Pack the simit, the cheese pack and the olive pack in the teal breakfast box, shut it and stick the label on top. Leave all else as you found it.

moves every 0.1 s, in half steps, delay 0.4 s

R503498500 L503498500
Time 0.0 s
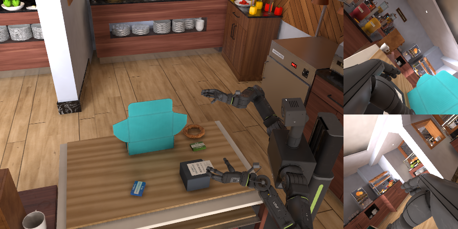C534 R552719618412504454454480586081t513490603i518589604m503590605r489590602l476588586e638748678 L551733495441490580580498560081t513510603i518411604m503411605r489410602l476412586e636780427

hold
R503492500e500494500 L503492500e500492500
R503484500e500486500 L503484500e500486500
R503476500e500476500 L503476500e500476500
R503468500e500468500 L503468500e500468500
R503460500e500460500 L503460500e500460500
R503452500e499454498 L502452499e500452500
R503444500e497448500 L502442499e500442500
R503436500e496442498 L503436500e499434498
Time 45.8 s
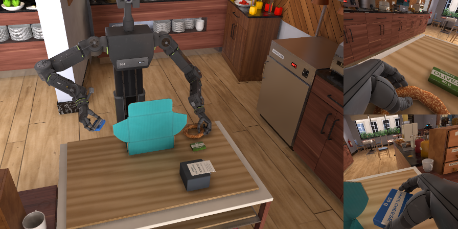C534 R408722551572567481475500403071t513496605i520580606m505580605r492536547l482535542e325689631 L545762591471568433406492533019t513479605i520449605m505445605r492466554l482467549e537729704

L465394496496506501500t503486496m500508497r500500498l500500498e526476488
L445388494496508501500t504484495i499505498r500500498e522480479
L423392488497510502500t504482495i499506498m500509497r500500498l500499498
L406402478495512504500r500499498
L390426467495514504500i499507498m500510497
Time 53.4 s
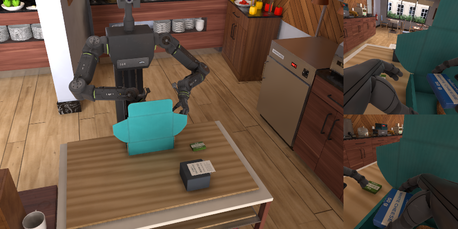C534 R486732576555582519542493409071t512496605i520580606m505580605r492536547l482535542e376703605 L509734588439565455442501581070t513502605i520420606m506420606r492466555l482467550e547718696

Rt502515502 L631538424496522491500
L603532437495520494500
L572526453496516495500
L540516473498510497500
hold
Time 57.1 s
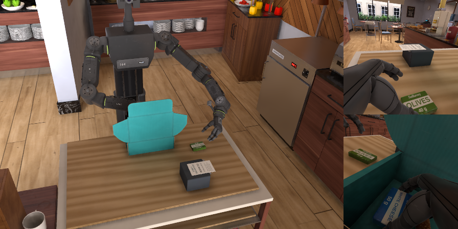C534 R487762576539592507534493406071t514496605i520580606m505579606r492536547l482535542e387714610 L548748567434569472467507594070t513502605i520420606m506420606r492466555l482467550e546708671

Rm500502500
Rt500499500i500502500m500502500
Rt500499500i500502500m500502500
Rt500498499i500504500m500504500
hold
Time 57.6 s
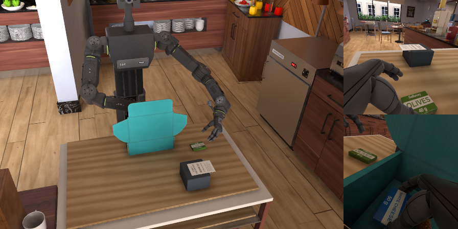C534 R487762576539592507534493406075t514493604i520581606m505581606r492536547l482535542e388714610 L548748567434569472467507594070t513502605i520420606m506420606r492466555l482467550e546708671

Ri500503500m500505500r500499502l500499502
Rr500498503l500498504
Rt499499500i500502500r500498505l500499503
Rr500500504l501499505
Rr500500502
Rr500500502
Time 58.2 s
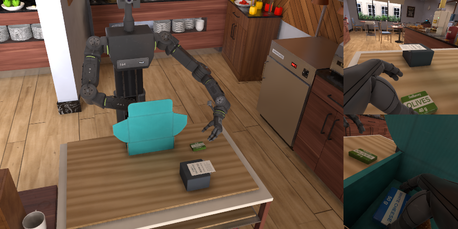C534 R487762576539592507534493406081t514492604i520586605m505586606r492536547l482535543e388714610 L548748567434569472467507594070t513502605i520420606m506420606r492466555l482467550e546708671

Ri500501500
Rr500500502l500500501
hold
hold
Rr500499501
hold
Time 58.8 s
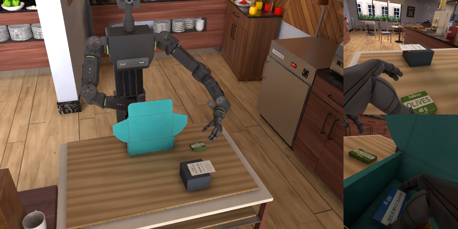C534 R487762576539592507534493406081t513491604i520589604m505588606r492534554l482533549e388714610 L548748567434569472467507594070t513502605i520420606m506420606r492466555l482467550e546708671

R497492502
R497470502501500494500
R494442502504500489500
R494412502505498484500e474470482
R492392499507498480500e469462478
R481386494509502478500e459460478
R462390489508506477500
R426416481507514480500
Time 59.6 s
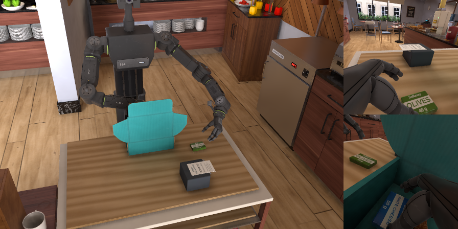C534 R487757576542591508533493406081t513491604i520588605m505588606r492533555l482533550e386713610 L548748567434569472467507594070t513502605i520420606m506420606r492466555l482467550e546708671

R388442471506522481500
R364466465505528484500e379490526
R351478462504530485500e376486535
R348484461505530486500e378480541
R347486460505532486500e382476549
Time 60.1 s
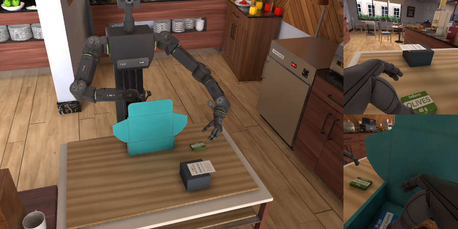C534 R480736574555583510528493404081t513491604i520588605m505588606r492533555l482533550e376707607 L548748567434569472467507594070t513502605i520420606m506420606r492466555l482467550e546708671

R347486460505532486500e387470553
R348484461505532486500e396466555
R348484461505532486500e402458556
R350482460505532486500
R357470460505532486500
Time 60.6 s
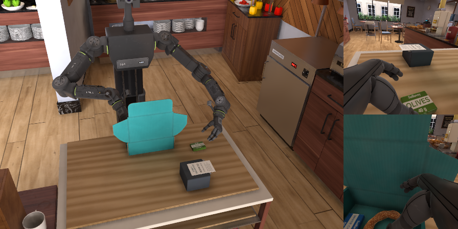C534 R451731565564576500507494400081t513491604i520588605m505588606r492533555l482533550e352704614 L548748567434569472467507594070t513502605i520420606m506420606r492466555l482467550e546708671

R369458459503530488500
R394456465503526490500
R420462473501520492500
R452474483501512494500
R477486492
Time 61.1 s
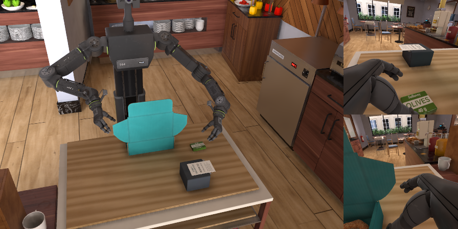C534 R422727557570570488484498401081t513491604i520588605m505588606r492533555l482533550e332695625 L548748567434569472467507594070t513502605i520420606m506420606r492466555l482467550e546708671

hold
hold
hold
hold
hold
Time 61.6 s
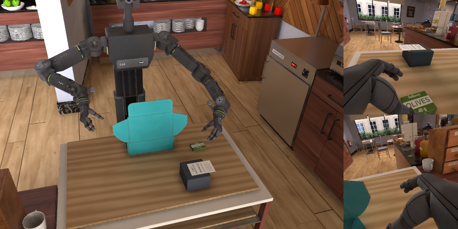C534 R409721552572567481474500403081t513491604i520588605m505588606r492533555l482533550e325688631 L548748567434569472467507594070t513502605i520420606m506420606r492466555l482467550e546708671

R501500504
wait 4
Ri498500500m499486499
Rt500499500i495500500m499463488
Ri494501500m500452467
Ri495500500m501466461
Ri497500500m501485470
Ri499501500
Rm500499495
